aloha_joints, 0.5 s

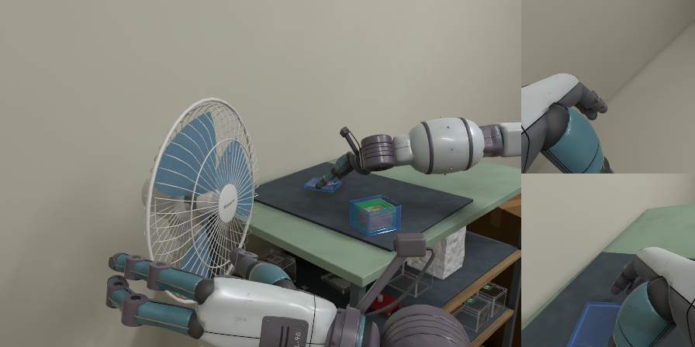R joints 115 66 -86 91 -153 71 -33, 919 -596 43, 75 0 -66, -1 -100 0, 67, tips 21 -2 153, 22 117 155, 8 54 93. L joints 54 17 16 139 7 -62 86, 713 366 282, 92 -40 -2, -39 -89 -24, 119, tips 21 14 152, 30 -130 154, 6 -130 154. Torso joints 275. Base. Camera 420 722 537, 46 -83 -32, -88 -48 -3
[0.951, 0.293, 0.282, 2.419, 0.130, -1.090, 1.496, 1.00, 0.021, 0.014, 0.152, 0.030, -0.130, 0.154, 0.006, -0.130, 0.154, 2.013, 1.146, -1.495, 1.583, -2.665, 1.232, -0.581, 0.56, 0.021, -0.002, 0.153, 0.022, 0.117, 0.155, 0.008, 0.054, 0.093, 0.275, 0.000, 0.000, 0.000]

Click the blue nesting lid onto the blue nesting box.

[0.951, 0.293, 0.282, 2.419, 0.131, -1.089, 1.496, 1.00, 0.021, 0.013, 0.152, 0.030, -0.130, 0.154, 0.006, -0.130, 0.154, 1.998, 1.116, -1.496, 1.538, -2.678, 1.216, -0.568, 0.56, 0.021, -0.002, 0.154, 0.022, 0.117, 0.155, 0.009, 0.055, 0.093, 0.275, 0.000, 0.000, 0.000]
